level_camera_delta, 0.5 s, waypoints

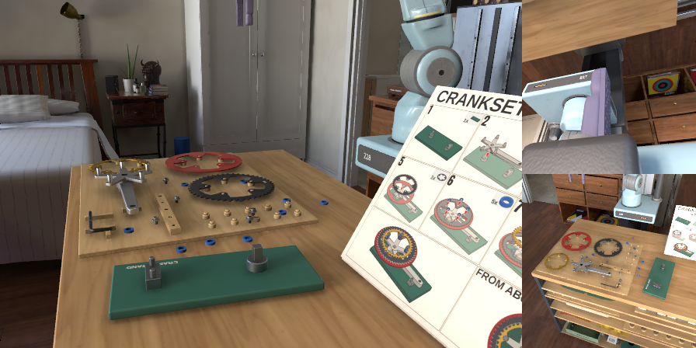R -31 -51 1143, 0 100 0, -32 0 95, 72. Base. Camera 1156, 0 29 96, 100 -1 0

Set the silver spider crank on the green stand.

R408596401500562501460
